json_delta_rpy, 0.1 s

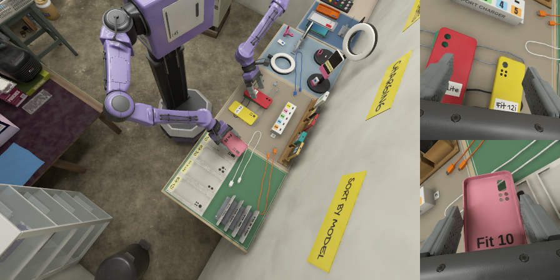R 598 -110 90, 71 33 -63, 8 -92 -39, 77. L 483 181 118, 72 -1 -69, 24 -93 26, 92. Base. Camera 716 -419 978, -21 25 -95, 66 75 5

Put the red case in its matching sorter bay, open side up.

{"right": {"position": {"x": -2.9, "y": -2.3, "z": -7.5}, "rotation": {"roll": -3.1, "pitch": -1.2, "yaw": 1.7}, "grip": 0.78}, "left": {"position": {"x": -7.9, "y": 6.1, "z": -4.8}, "rotation": {"roll": 2.7, "pitch": -0.6, "yaw": -0.7}}}
